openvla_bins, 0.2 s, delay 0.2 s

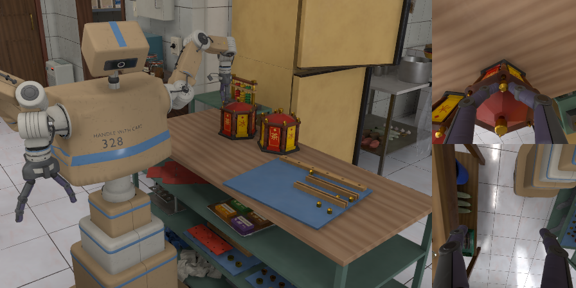R -455 170 1147, -1 92 38, 73 -25 63, 126, tips 0 -74 146, 0 74 147. L 42 -213 2129, -1 92 38, -28 -37 89, 12, tips 0 14 145, 0 -14 146. Base. Camera 790, 1 -92 -38

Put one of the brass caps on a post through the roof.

128 128 128 128 128 128 255 128 128 128 128 128 128 128 129 128 128 128 128 0 128 128 128 128 128 128 128 128 128
